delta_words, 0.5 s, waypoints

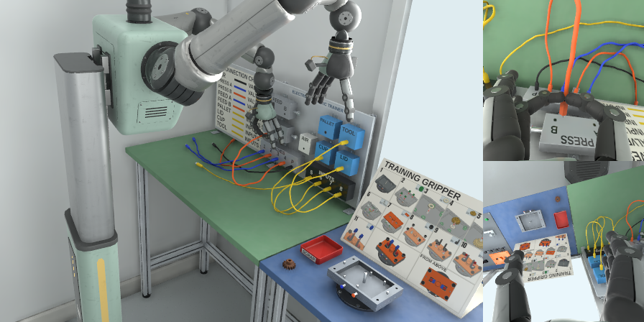R 264 370 1165, 0 100 0, -48 0 88, 126, tips 0 -75 145, 23 74 147, 0 74 147, -23 74 147. L 124 657 1635, 7 100 6, -69 0 73, 0, tips 0 11 128, 23 -77 145, 0 -5 131, -23 -77 146. Base. Camera 1707, 3 42 91, 100 -6 0

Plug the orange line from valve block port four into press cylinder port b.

R right 0i500500500m500500500 L right 31 down 32 away 16 cw 8t500489493i500502501m500518487r500501500 B500500500
